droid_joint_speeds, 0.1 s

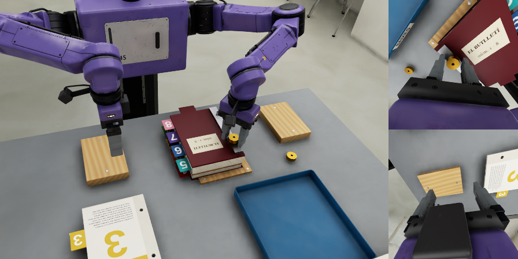R joints 128 39 64 105 -31 -100 -2, 470 -143 136, 0 0 -100, 100 -1 0, 94. L joints 108 44 77 99 -43 -107 -146, 510 178 84, -1 0 -100, -80 -60 0, 40. Torso joints 616. Base. Camera 1090 -183 726, -68 28 -68, 33 94 6

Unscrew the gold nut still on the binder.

[0.00, 0.00, 0.00, 0.00, 0.00, 0.00, 0.00, 0.00, 0.06, -0.01, -0.07, 0.01, 0.00, 0.05, 0.32, 1.00, 0.000, 0.000, 0.000, 0.00]
